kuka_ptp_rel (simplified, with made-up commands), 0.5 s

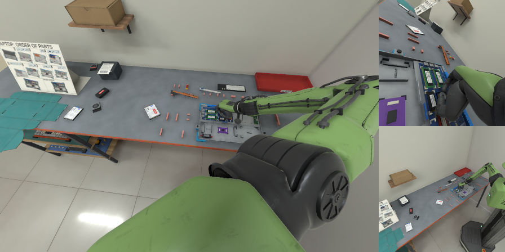R joints -47 86 106 -11 76, 391 -434 15, 13 -4 -99, 98 18 12, 5, tips 18 31 106, 18 60 108, 6 43 71, -10 41 63. Torso joints 695. Base. Camera 107 -36 635, 44 -27 -86, -53 -85 0

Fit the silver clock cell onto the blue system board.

PTP_REL {A1 0.00, A2 0.01, A3 0.05, A4 -0.06, A5 -0.01}
GRIP(14.0)
SET_thumb({thumb_x 0.7, thumb_y -6.7, thumb_z 1.1})
SET_index({index_x -1.0, index_y 7.9, index_z 0.2})
SET_middle({middle_x 0.0, middle_y 0.0, middle_z 3.2})
SET_ring({ring_x 0.0, ring_y 0.0, ring_z 2.1})
